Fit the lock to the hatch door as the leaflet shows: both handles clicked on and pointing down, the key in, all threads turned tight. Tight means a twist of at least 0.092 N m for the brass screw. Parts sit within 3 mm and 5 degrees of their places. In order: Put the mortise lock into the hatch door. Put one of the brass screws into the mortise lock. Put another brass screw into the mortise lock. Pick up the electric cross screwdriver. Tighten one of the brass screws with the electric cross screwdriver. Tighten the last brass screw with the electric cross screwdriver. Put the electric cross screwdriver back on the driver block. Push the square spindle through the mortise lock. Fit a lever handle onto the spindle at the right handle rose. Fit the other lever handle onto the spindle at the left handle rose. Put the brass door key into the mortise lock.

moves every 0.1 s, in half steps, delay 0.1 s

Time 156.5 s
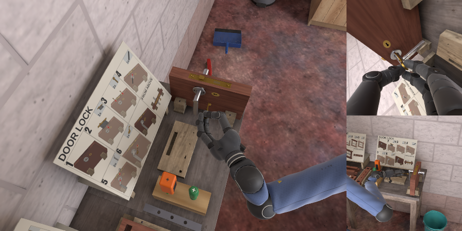C562 R517703350461519590443572460000t500492675i515508678m485504676e653685305

R517502526519510510500e511546455
R512502521e517520474
R506500515504502502500e516506486
R503498506e513504489
R502496502e509502493
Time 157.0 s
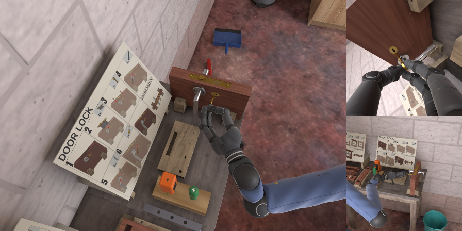C562 R521703356465510593437572469000t500492675i515508678m485504676e655693298

Rt500506498i500492497
hold
hold
hold
R498496498502500502500e507504493
R500498498e510510485
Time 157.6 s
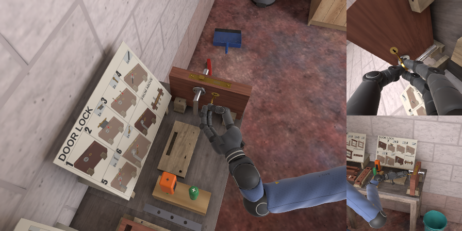C562 R521703356465509593437571469000t500492676i515508678m485504676e656694296

R502498500500500504500e512510483
R502494504e512508485
R502498504500500502500e512506487
R504496504e512504487
R504496504e514504487
